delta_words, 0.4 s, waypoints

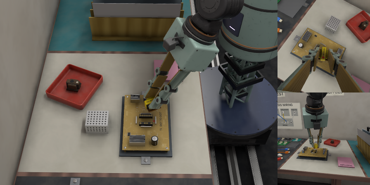R 47 833 707, -43 90 -11, -34 -5 94, 28. Base. Camera 941, 0 75 66, 100 0 0

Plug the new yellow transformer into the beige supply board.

R left 13 down 6 near 19 tipnear 3 cw 15 tipleft 5 close 12 B500500500
